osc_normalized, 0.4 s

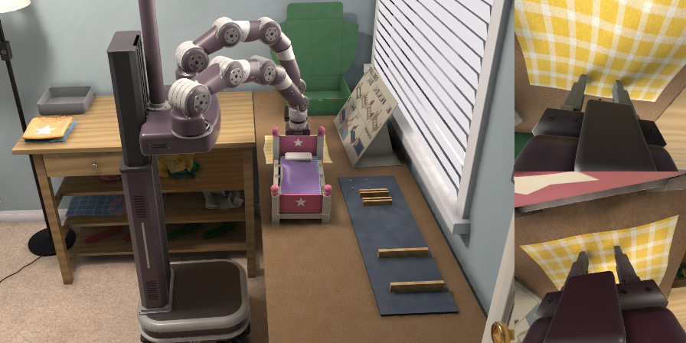R 451 150 778, 0 1 -100, -100 8 0, 50. L 467 325 777, -1 0 -100, -100 8 1, 50. Base. Camera 155 -1857 1876, 6 86 -50, 100 -8 -2

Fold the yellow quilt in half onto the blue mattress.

[0.001, 0.003, -0.018, 0.000, 0.000, 0.000, -0.06, 0.000, -0.002, -0.014, 0.000, 0.000, 0.000, -0.06, 0.000, 0.000, 0.000]
